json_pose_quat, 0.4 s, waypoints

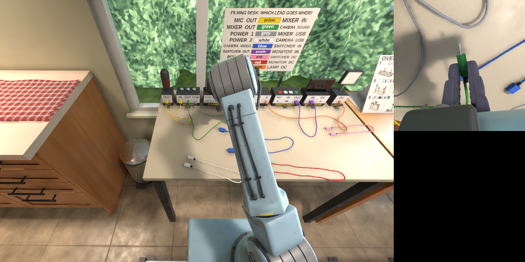R 653 0 887, 9 -9 -99, -73 -69 0, 11. Base. Head 0 49. Camera 18 184 1469, 66 0 -75, 0 -100 0
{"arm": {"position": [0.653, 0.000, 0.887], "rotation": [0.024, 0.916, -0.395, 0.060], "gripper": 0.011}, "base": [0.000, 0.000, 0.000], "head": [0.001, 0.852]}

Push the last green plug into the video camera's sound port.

{"arm": {"position": [0.692, 0.087, 0.877], "rotation": [0.018, 0.978, -0.134, 0.162], "gripper": 0.000}, "head": [-0.001, 0.851]}
